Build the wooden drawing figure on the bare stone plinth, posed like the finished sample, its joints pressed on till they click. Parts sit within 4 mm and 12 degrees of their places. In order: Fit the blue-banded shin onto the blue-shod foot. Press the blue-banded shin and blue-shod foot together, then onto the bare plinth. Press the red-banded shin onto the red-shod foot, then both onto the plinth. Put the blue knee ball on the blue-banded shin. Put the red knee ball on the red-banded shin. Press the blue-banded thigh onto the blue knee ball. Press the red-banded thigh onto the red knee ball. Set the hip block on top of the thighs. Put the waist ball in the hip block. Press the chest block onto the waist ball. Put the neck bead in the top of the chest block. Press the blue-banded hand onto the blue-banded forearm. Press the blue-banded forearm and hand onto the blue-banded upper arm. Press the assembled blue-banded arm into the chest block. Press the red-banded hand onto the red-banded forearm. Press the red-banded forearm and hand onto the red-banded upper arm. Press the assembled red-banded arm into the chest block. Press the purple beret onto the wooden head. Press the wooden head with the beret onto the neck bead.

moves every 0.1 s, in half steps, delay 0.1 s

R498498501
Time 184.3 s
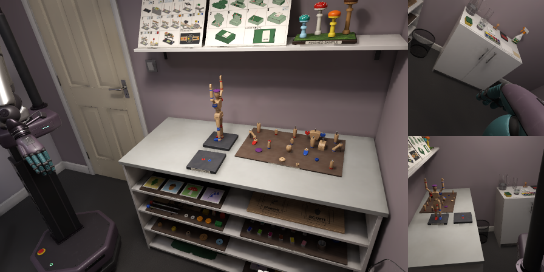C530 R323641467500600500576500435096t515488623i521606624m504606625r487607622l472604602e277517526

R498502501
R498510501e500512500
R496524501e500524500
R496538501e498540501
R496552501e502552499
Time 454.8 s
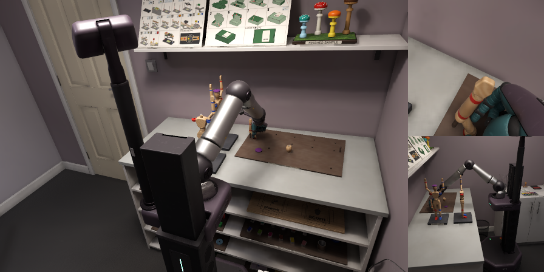C530 R554705599480597511547499588006t515531624i516561626m506543574r490540566l479540559e524600506

Rt500504500i500497500
Rt500504500i500500499
Rt500501500i501495499
Rt501507498i502488497m500500499r500500499l500500499
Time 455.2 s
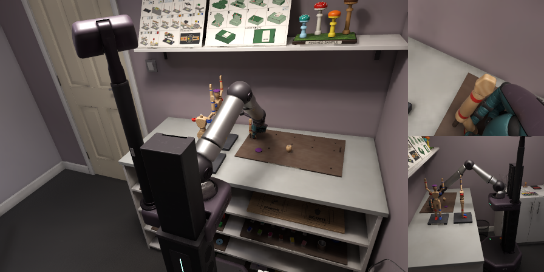C530 R554705599480597512547499588003t515534625i516560626m506544574r490540566l479540559e525600505

Rt501513495i503482494m500500497r500500497l500500497
Rt502517494i504479492
Ri503480492m500500497r500500497l501501497
Rm500500497r500500497l501501498
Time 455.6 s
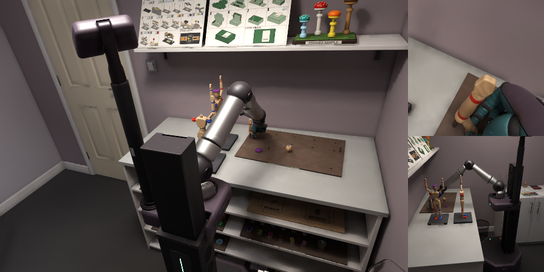C530 R554706599480597512547499588001t515534624i520557626m506544571r490540563l478540557e525600505

Rt503511496i499487495m500500497l501501498
Rt503510497i502489496m500500497r500501497l500500498
Rt503508498i501492498m500500497l500500498
Rm500500497r500501497l500500498
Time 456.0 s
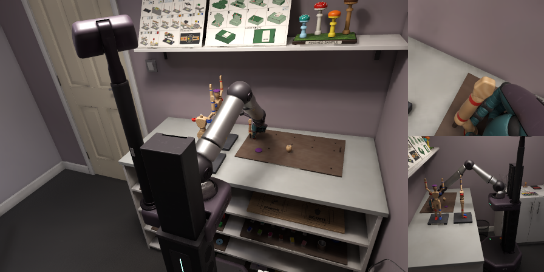C530 R554705599480597512547499588002t514533624i516557626m506544567r490541559l478541554e525600505

Rm500500497l500501498
R499498498r500501498
R499490498
R499476498
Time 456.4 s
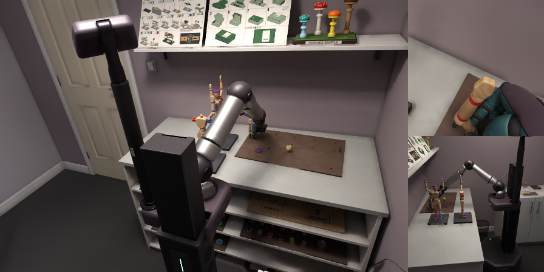C530 R554705599480597512547499588002t515533624i516557626m506544564r490542557l478542552e524600505

R496454493500498500500
R490430486499496498500
R478406473498494499500
R464386463498492499500e444420458
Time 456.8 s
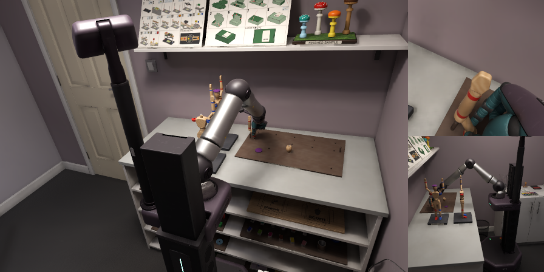C530 R553697597480597511546499589002t516533624i516557626m506544564r490542557l478542552e521594503

R453372453498490499500e434412446
R441368448499488496500
R430370447499488496500m500501499r500501500
R424374447497488497500t502511497i502490496r500501499
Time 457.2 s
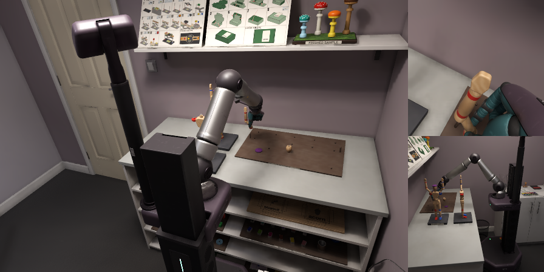C530 R545678590481598509541499591002t516533624i516557626m506544564r490542557l478542552e511580493

R418378447498488499500t502512496i502488495
R412382449498490499500t501514496i502487495m500500499
R404386449498490499500t501516495i502485495l500500499
R399390448498492499500t502517494i503484494
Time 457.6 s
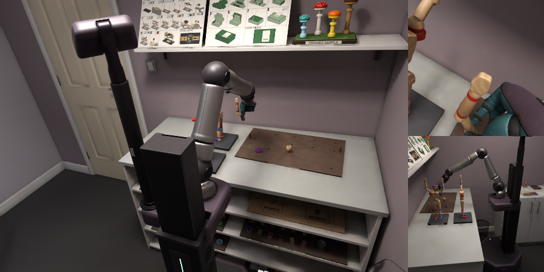C530 R533660583482598508536499593002t516534624i516557626m506545563r490543556l478542551e499570482

R394396450498494499500t502518494i503482493
R389402449499494498500
R385408448
R380416448
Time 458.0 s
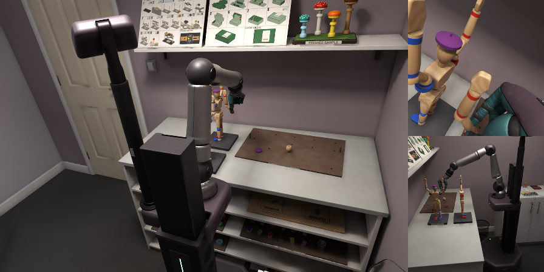C530 R516645575483598507533499594002t516534624i516556626m506545563r490543556l478542551e486564468

R376422447
R373432443499502502500
R370442440
R367454437499506502500
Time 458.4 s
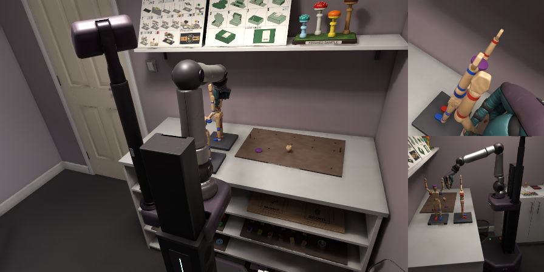C530 R497634567483598506533500594002t516534624i516556626m506545563r490543556l478542551e478561453

R366470435501506502500
R370488434501508504500
R391508442501508504500
R415522452501508504500
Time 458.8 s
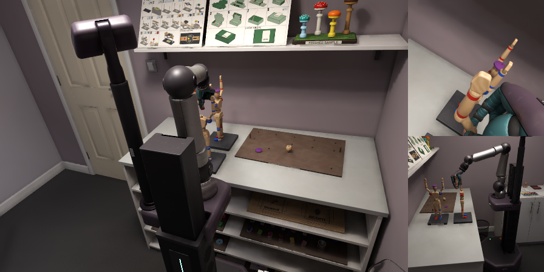C530 R478631557482598508537500593002t516534624i516556626m506545563r490543556l478542551e474562440

R447530468
R469530480t502515495i503485494
R484522488t501510497i502490497
R494514493t500508497i501492497
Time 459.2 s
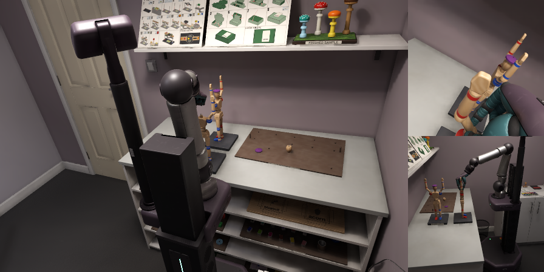C530 R471635553481598508539500592002t516533624i516557626m506545563r490543556l478542551e473563436

hold
Rt501508498l501500501
Rt501509498
hold
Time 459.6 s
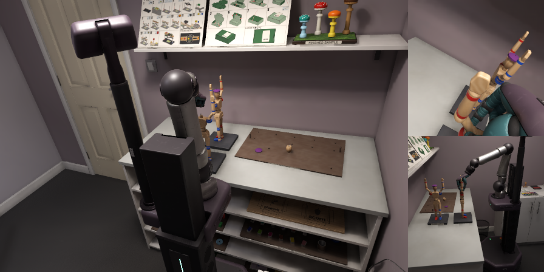C530 R470636552481598508539500592003t515533624i516557626m506545563r490543556l478542551e473563436

hold
hold
R504500499
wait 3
R504504499499502502500
R506510500499504504500
R506514500
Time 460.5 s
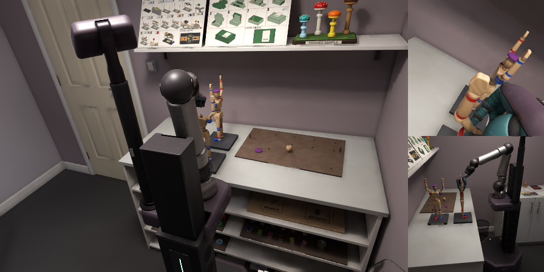C530 R471637553480598508540501592003t515533624i516557626m506545563r490543556l478542551e473562437

R506514500
R504512499
R502510499
hold
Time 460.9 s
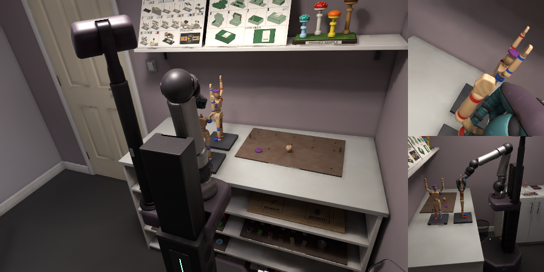C530 R471639553479597508541501591003t516533624i516557626m506545563r490543556l478542551e473562438

R501506498t501511497i502490497
Rt500509497i501492497
hold
hold
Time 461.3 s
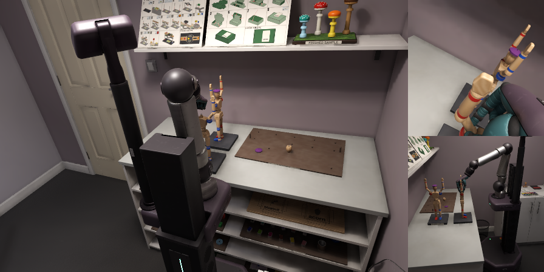C530 R471640553479597508541501591003t515533624i516557626m506545563r490543556l478542551e473562438

Rt501509498i501492498m500500501
R501498498502498499500t501511497i502489497
R502500499502494499500t501512496i502488496m501500500
R502502499504492499500m500500499
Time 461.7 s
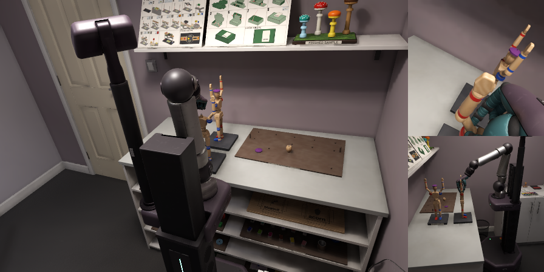C530 R471639553479598508540501592002t515534624i516557626m506545564r490543556l478542551e473562438

R501504498
R503506497502496499500
R503510495
R505514494t501514496i502487496l500500499
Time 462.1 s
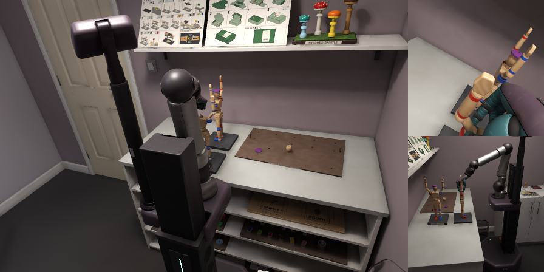C530 R471640553480597509537499593002t516533624i516557626m506545563r490543556l478542551e473562437

R505516494t501516495i502485495
R507520494t501518494i503482493
R507522494t502521492i504480491
Rt501523491i504478490
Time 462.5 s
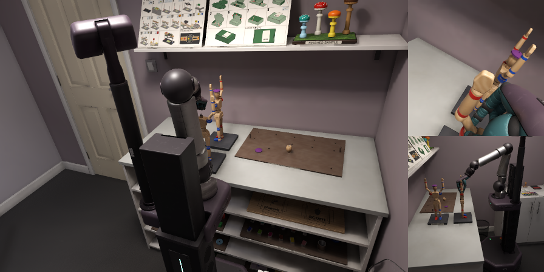C530 R471640553479597510537498593002t517533624i516556626m506545563r490543556l478542551e473562437

Rt501524491i505475488
hold
hold
hold
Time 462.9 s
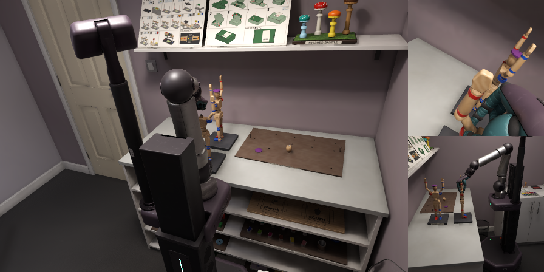C530 R471640553479597510537498593002t517534624i516556626m506545563r490543556l478542551e473562437

R503514497
R501508498t500519494i503481492
R500504500t500506498i501493498
R500500500t500499500i500501500
Rt500497500i500503500
R502500499t500495500i499505500
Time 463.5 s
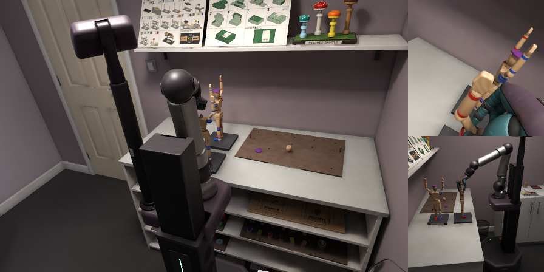C530 R471640553480597509537499593004t517532624i516557626m506545563r490543556l478542551e473562438

Rt499493500i499510499m500499505r500500503l500499503
Ri499509499m500499504r500499504
Rt499500500i500505500m500499508r500498507l501498506
R502496499t499502500i500500501r500499504l501499503
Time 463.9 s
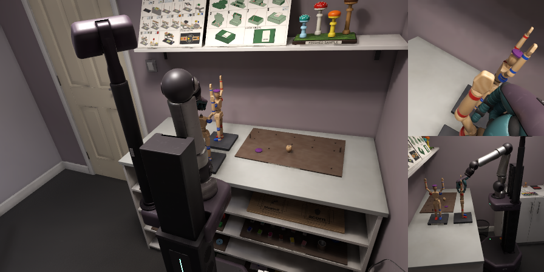C530 R471640553480598509537499593015t516525624i515567625m506543568r490541560l478540554e473562438

R504488501498500501500m500501504r500500504
R511478503496502501500m500500502r500500502l500500502
R525466514489506505500m500500502r500500502
R539460526481510508500m500500502r500500502
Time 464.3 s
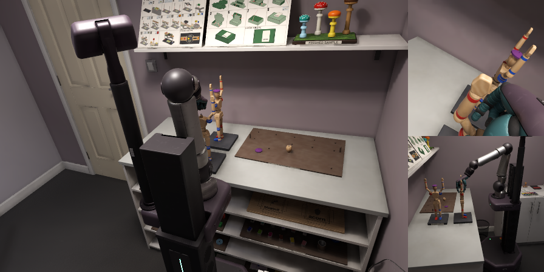C530 R472639553479598508537501593012t515527624i515566626m506543572r490541564l479539557e474562438

R561464538472512512500m500500502l500500502
R584476546464514513500t500495500i500505499r500499501
R608496548458512512500t500486500i500514499
R623514543455508509500
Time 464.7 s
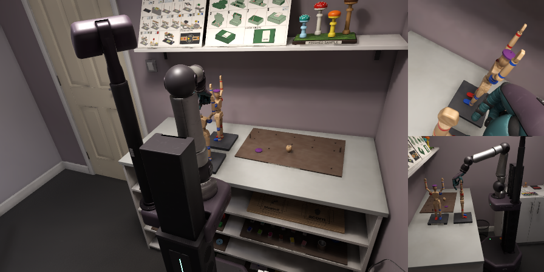C530 R482634560474596493543519588020t515522624i515571625m506543574r490540566l478539559e477561451

R632534532457500504500
R635550521462492497500
R634562509468484491500
R630570502473476485500
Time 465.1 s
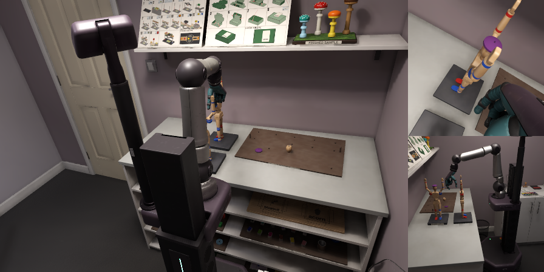C530 R500638564473593474543536583033t515514624i515580625m506543574r490540566l478539559e485564470

R624578495480470481500
R616584489485464477500
R607586487492460473500
R596584486496458472500
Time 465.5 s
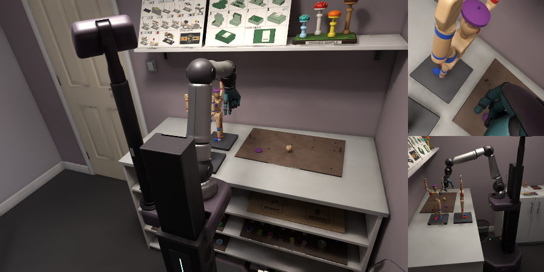C530 R519650563487591461533541585033t515513624i515580625m506543574r490540566l478539559e491567479

R585582485502458470500
R577580486504458470500
R569580486508458471500
R561578488512458471500
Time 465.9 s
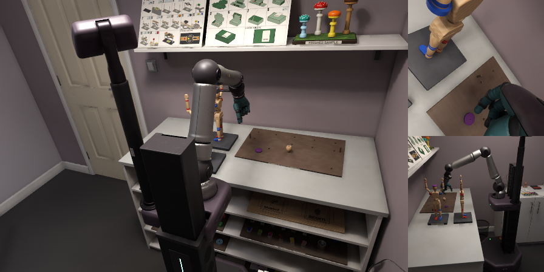C530 R533663562510591461520537591033t515513624i515580625m506543574r490540566l478539559e495569482

R555578488514458471500
R551576489517460472500
R547576490519460473500
R544576493522460475500
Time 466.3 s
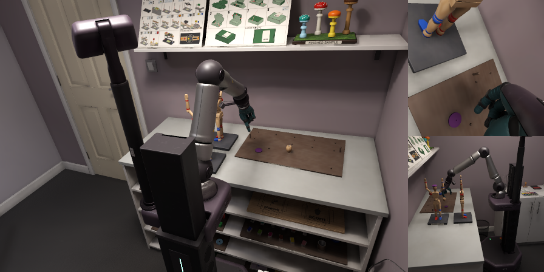C530 R542675561530591472505528596033t515513624i515580625m506543574r490540566l478539559e498570483

R540576495524460476500
R536576496526462476500
R533576499529462477500
R529576500529464479500
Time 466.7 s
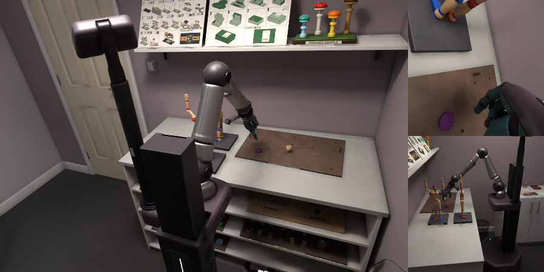C530 R549686562546589490487517598033t515513624i515580625m506543574r490540566l478539559e506573484

R523574501528466483500
R518568503527470486500
R509558504522476489500
R503544503517484493500
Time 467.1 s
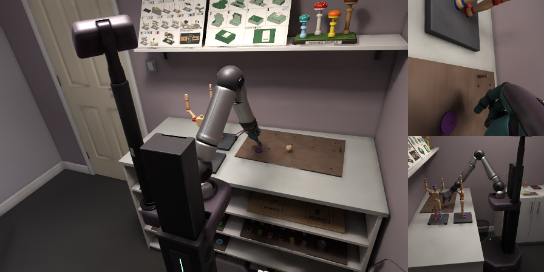C530 R553697563553584511471505596033t515513624i515580625m506543574r490540566l478539559e519580484

R499528502
R500514500506496498500
hold
hold
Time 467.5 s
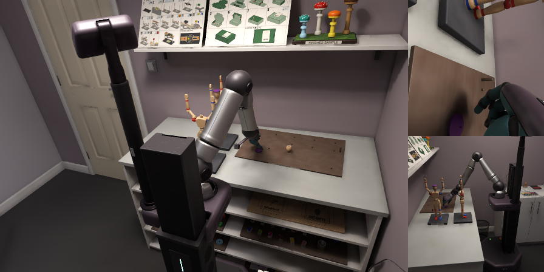C530 R553702564554582519466500594033t515513624i515580625m506543574r490540566l478539559e522583485

hold
hold
R499512498
R499526496
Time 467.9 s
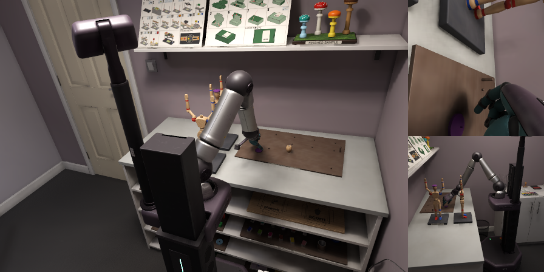C530 R553702564554582519466500594033t515513624i515580625m506543574r490540566l478539559e523583486

R501536496
R501536496
hold
R499514496
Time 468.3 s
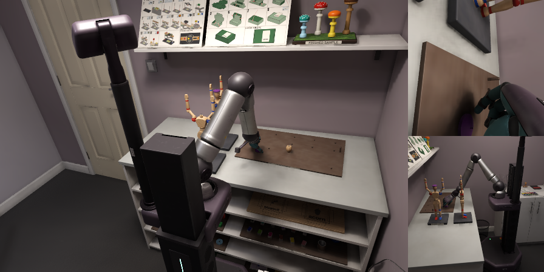C530 R554708564554582519466500594033t515513624i515580625m506543574r490540566l478539559e524586489

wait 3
R499500498
Rt500506500i500495500
hold
hold
